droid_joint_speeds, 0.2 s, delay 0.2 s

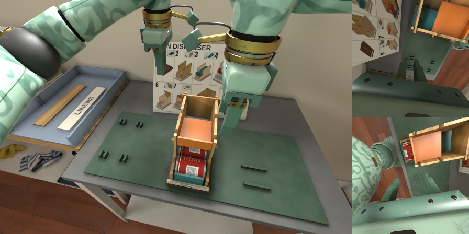R joints 127 21 -94 106 -93 107 -41, 387 -40 284, -8 1 -100, 100 1 -8, 60. L joints 103 22 -72 72 142 -142 15, 575 144 269, 1 0 -100, -100 0 -1, 17. Torso joints 291. Base. Camera 163 15 507, 67 14 -73, 20 -98 0

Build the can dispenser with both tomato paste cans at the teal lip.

[0.02, 0.03, 0.00, 0.02, 0.01, 0.02, -0.02, 0.45, 0.00, 0.00, 0.00, 0.00, 0.00, 0.00, 0.00, 0.84, 0.000, 0.000, 0.000, 0.00]
